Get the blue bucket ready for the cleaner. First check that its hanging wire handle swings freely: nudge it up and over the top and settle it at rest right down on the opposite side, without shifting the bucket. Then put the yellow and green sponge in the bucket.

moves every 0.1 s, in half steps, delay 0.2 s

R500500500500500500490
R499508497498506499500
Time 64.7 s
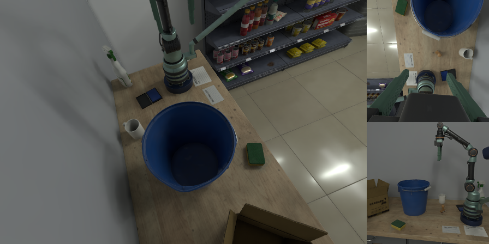C558 R486566365500600500403500476080

R496520494496514498500
R495530488492522498500
R494536486490528497500
R494538486488532496500
R493536487488534494500
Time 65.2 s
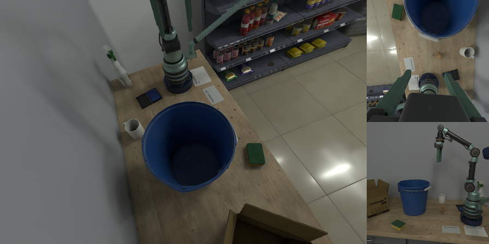C558 R486571364501600496401501488070

R495534488488536494500
R496532487488536494500
R496530487488534492500
R495528488488534492500
R495528488489534490500
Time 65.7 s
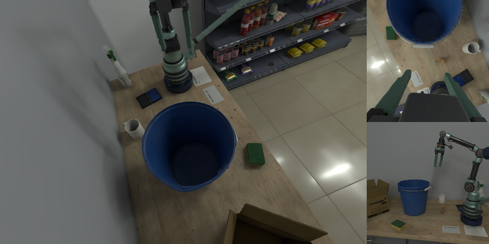C558 R484580360504599485402506519070

R495528488489534490500
R497526489489534490500
R497526489489534487500
R495526488489534487500
R495526488489534487500
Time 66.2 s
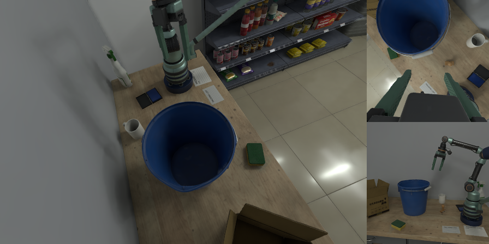C558 R483588357506596472415519549070

R497526489489534486500
R497526489489532486500
R495526488489532486500
R495526488489532486500
R495526488490532484500
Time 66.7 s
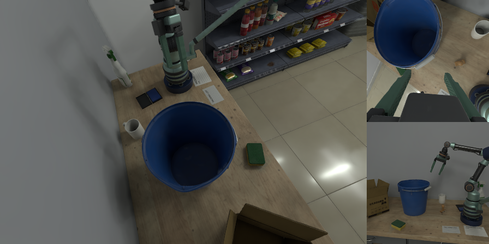C558 R482594354507592462434533568070

R497528489490532484500
R497528489489532483500
R495528488489530481500
R496530487489530481500
R496532487489530481500
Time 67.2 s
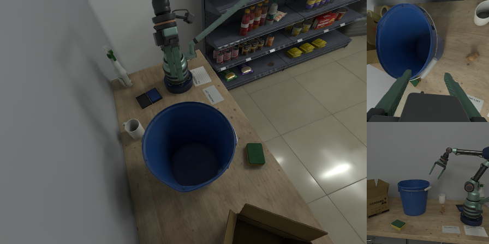C558 R481602351508587451462548579070

R494534486490530479500
R494536486490530479500
R496538487491526482500
R496538487491522482500
R498528490495516488500
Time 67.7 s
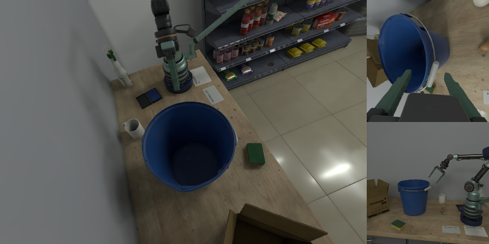C558 R480612347509580440497560580070

hold
R501502498
hold
R500500500
R500512491497500501500
R502530479494500499500
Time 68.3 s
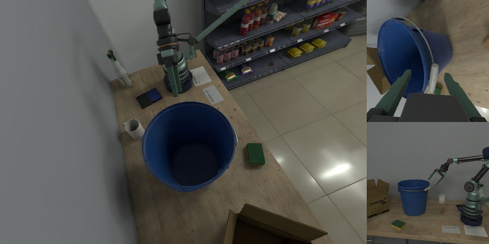C558 R479615346509578438506562578070

R505546464489498499500
R506556454487498500500
R504548457488498501500
R502528470491500500500
R501502485
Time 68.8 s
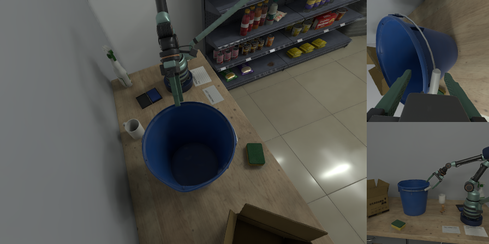C558 R480624339509574433505567574070

R499478497
R500460504
R499450506
R498444504
R500438500
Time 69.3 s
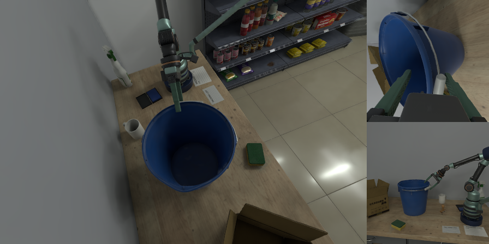C558 R480623336509571430505570572070

R499432493494500499500
R500428487487498500500
R498422479479498501500
R499420472472498501500
R497426467465498502500
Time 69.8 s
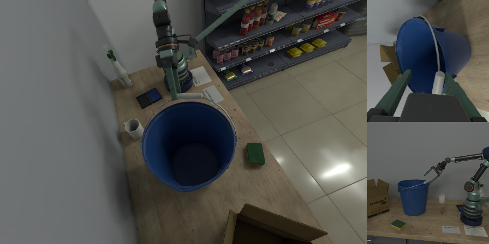C558 R480605334510567426505574567070

R497434467462498500500
R499446468462498500500
R499456468461498502500
R496468464462500503500
R494476459462500503500
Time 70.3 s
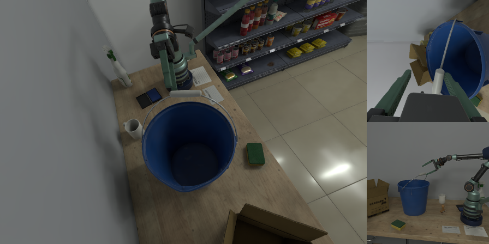C558 R480588327511544411503590544070

R499486445465500502500
R503494428470500502500
R507496412472500501500
R508492401475500501500
R506488395479500501500
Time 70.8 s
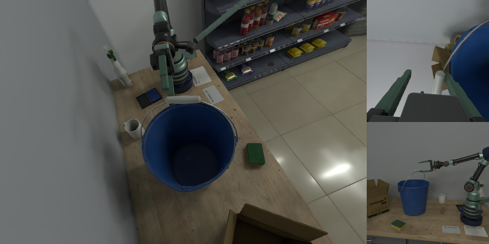C558 R480583311510512401500599512070

R505488395486502502500
R498490402491502500500
R493492413496502500500
R486504430500504500500
R483518446507504499500
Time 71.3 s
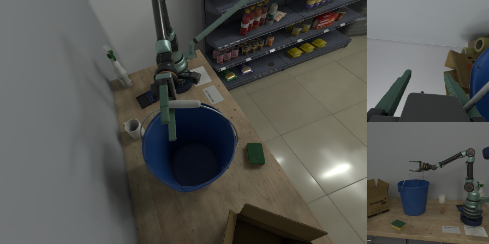C558 R481581285509498400500600498070

R483536455519504498500
R484554456528504499500
R488568458532504499500
R490574459535502498500
R492566467533502497500
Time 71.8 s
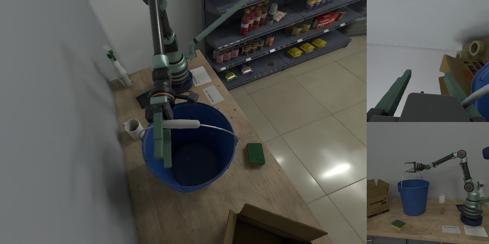C558 R477588272506509401500600509070

R493554478530502498500
R496538495525502499500
R496522512523502498500
R495512522518502500500
R495500527
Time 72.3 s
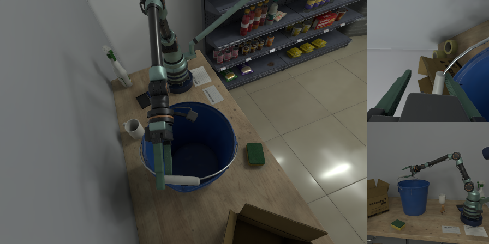C558 R475605266504538408503592538070

R498498521
R499498511500500500500
hold
hold
R501498503
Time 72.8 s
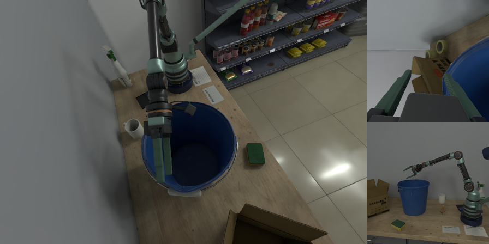C558 R474605270504544410503590544070

R510496516502498501500
R523494534504494505500
R540494554510488507500
R556492567512484511500
R573494569515478514500
R584498564517474515500
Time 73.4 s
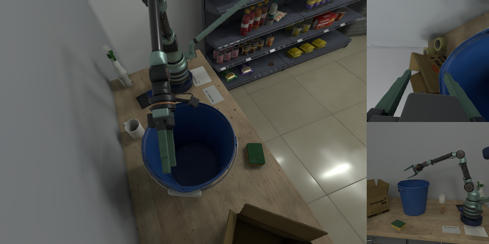C558 R479604277507547412498588547070

R589502555519472516500
R588506543518472518500
R587506536516472517500
R586508533516472517500
R582506533516470517500
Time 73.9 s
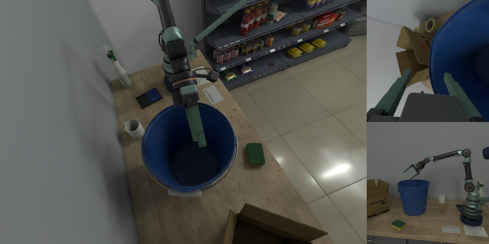C558 R501604293518562424472578556070

R580506532515470519510
R578506531515470519500
R576506532516472517500
R574508531514472516500
R574508531513470518500
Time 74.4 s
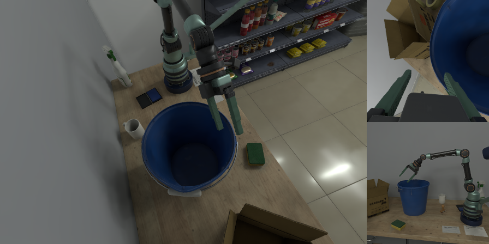C558 R520605300525574437448564556080

R572510530513470518500
R572514530513470518500
R570520529513470518500
R569526528513470518500
R567534528511472517500
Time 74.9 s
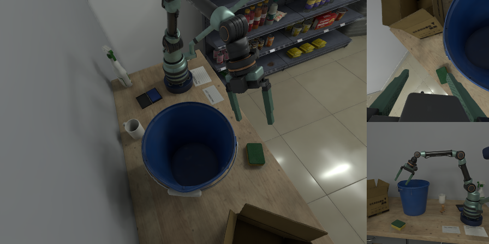C558 R540608309525586456423545544080

R565542527511472517500
R562554523513472518500
R555568519515472519500
R543584513515474519500
R529594508513474518500
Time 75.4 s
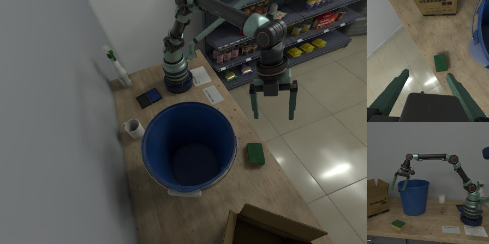C558 R556620315520594474407527526080

R515602501514478516500
R502606496514482516500
R489606490515486514500
R480604485512490511500
R477598484509494509500
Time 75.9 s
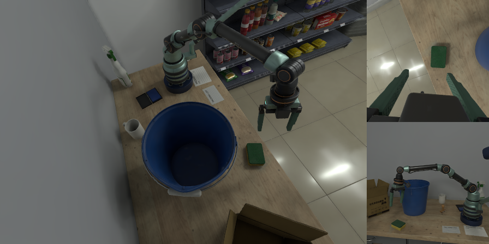C558 R560646317508599490401509509080

R475588483506498505500
R480568487
R487548491502502501500
R494524495
R497508496
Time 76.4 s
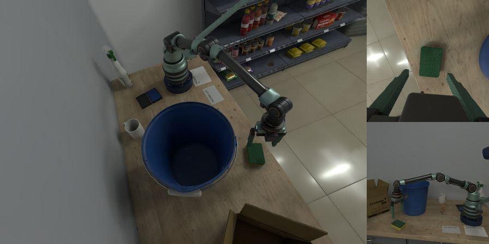C558 R555668313502600497400503506080

hold
hold
R500516500
R500534500500498500500
R500552500
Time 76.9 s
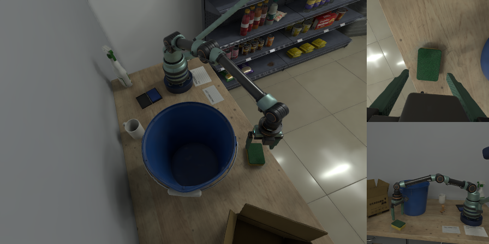C558 R554671312502600497400503507080

R500558500
R500554500
R501546498
R499532497
R498522499
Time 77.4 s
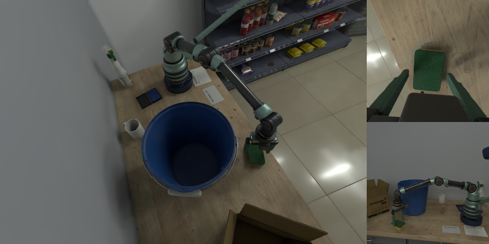C558 R554684313502600497400502506080

R500510500
R500504500500498500500
hold
R500500500500500500467
hold
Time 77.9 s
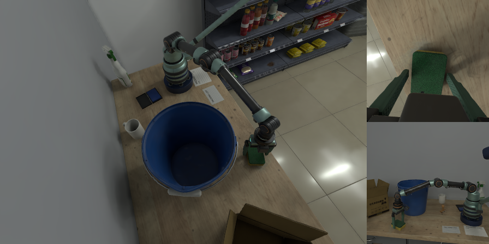C558 R554687312502600497400502505080

hold
hold
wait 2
R500490500
R500474500
R500448500
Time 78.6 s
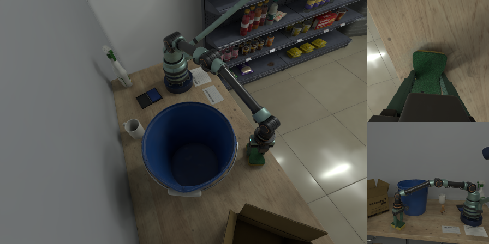C558 R554687312502600497400502505049

R499426502498500499500
R500406500
R500396500496500498500
R500392500496500498500
R500392500496500498500
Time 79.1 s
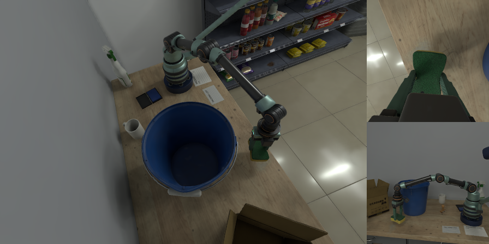C558 R554666312503600495400504505048

R496392498495500497500
R492392498493500496500
R484394496493500496500
R476396494493500496500
R463400492493498496500
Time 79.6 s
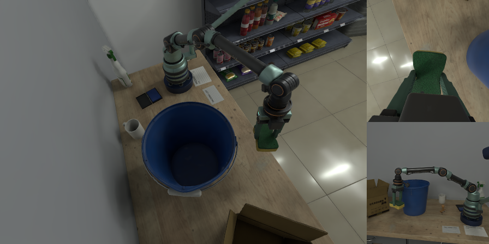C558 R553638312507599490400507505048

R453406491495498497500
R438416489496500500500
R426426487497500501500
R412442484498500504500
R404456482500500504500
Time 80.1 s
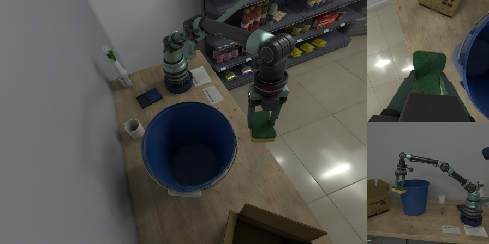C558 R539614309508599485400509504048

R395472482502500505500
R392484483504500505500
R396498483506500505500
R407506484506500505500
R426512487
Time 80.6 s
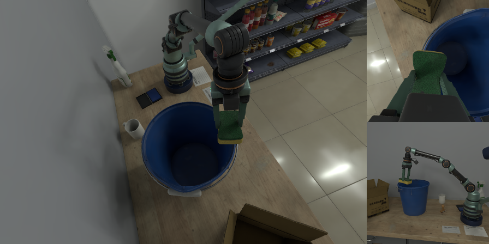C558 R513607304504599488400505504048

R448514491504500502500
R472510497
R489504499
hold
hold
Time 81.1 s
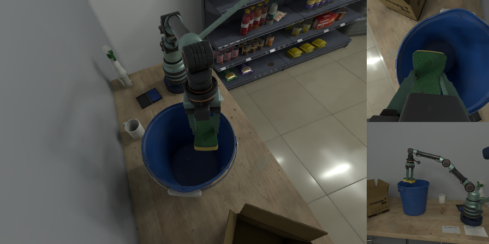C558 R501610302503599490400503504048

R484512496502502501500
R465526493
R452548493504500502500
R448566491505500503500
R456584493
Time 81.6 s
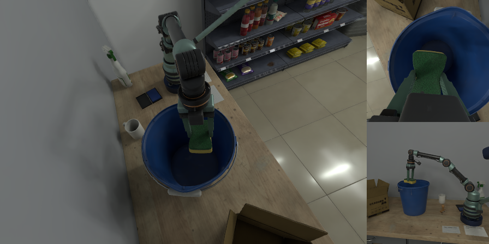C558 R496613301502600491400502505048

R469596495504500502500
R483602498504500502500
R492604498
R498604499502500501500
R498604499
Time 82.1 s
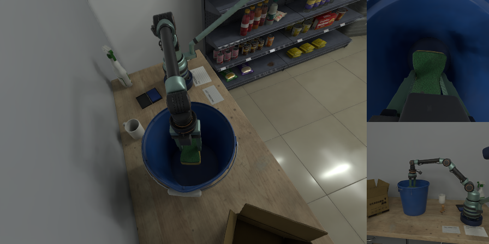C558 R488637300501600495400501505048

R500606500
R500604500
R501602498
R501598498
R501584498
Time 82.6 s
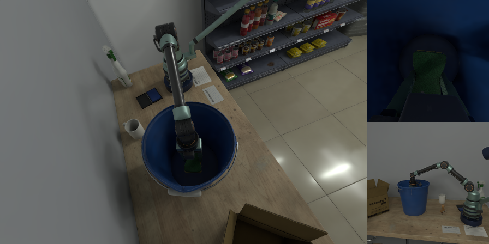C558 R488668300501600496400501505048

R500568500
R500546500
R500530500
R500520500
R500514500
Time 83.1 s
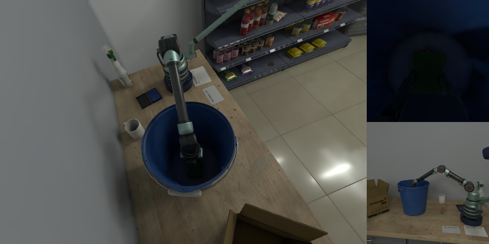C558 R488683300501600496400501505048

R500508500
hold
hold
hold
R500500500500500500531
hold
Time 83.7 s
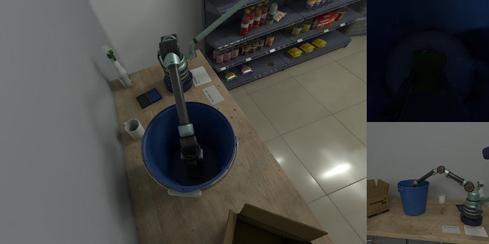C558 R488686300501600496400501505049

hold
hold
R500488500
R500470500
R500444500
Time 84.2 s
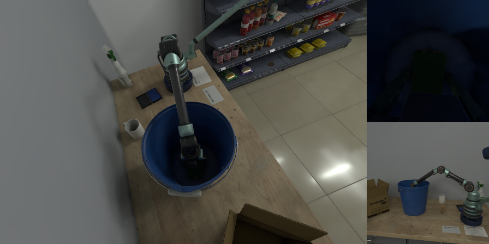C558 R488686300501600496400501505080

R500420500
R500402500
R499394502
R500392504
R500392504
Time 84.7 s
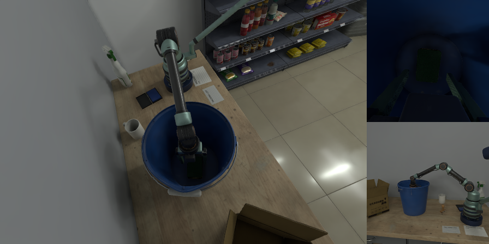C558 R488667300501600496400501505080

R500390504502500501500
R499390506
R498392508502500501500
R497392510
R497394510504500500500
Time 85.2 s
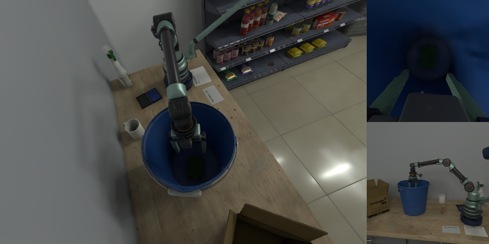C558 R487635302501600496400501505080

R498398513
R499412511
R500430509502500501500
R500458504
R499482502
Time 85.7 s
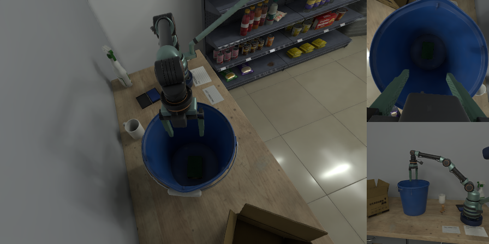C558 R487612304500600498400500505080

hold
hold
hold
hold
hold
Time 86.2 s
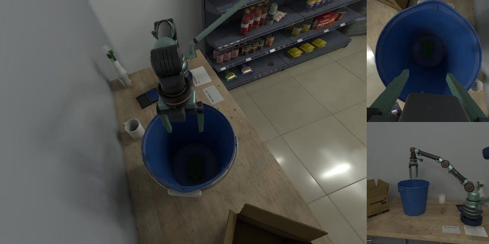C558 R487608304500600499400500505080

hold
hold
hold
hold
hold
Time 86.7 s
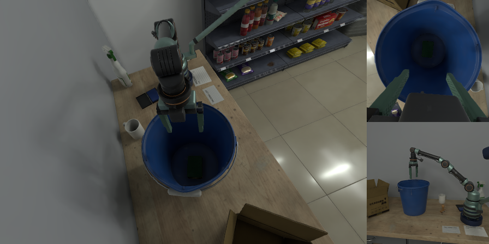C558 R487608304500600499400500505080

done
